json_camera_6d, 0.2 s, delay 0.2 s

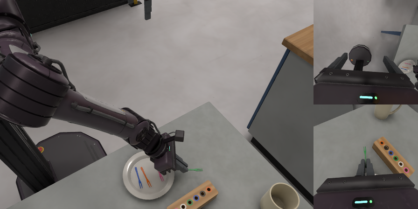R 84 198 808, 62 56 54, 0 70 -72, 5. L -63 -342 905, -1 62 78, 54 67 -52, 110. Camera 806, 1 -62 -78
{"right": {"position": [0.084, 0.198, 0.808], "rotation": [0.782, -0.445, -0.437, -0.004, 0.696, -0.718], "gripper": 0.005}, "left": {"position": [-0.063, -0.342, 0.905], "rotation": [0.845, -0.414, 0.340, 0.535, 0.665, -0.520], "gripper": 0.110}}

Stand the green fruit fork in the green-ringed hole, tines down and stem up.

{"right": {"position": [0.087, 0.178, 0.766], "rotation": [0.744, -0.668, 0.008, 0.313, 0.338, -0.888], "gripper": 0.000}, "left": {"position": [-0.064, -0.343, 0.905], "rotation": [0.844, -0.415, 0.339, 0.535, 0.664, -0.522], "gripper": 0.110}}
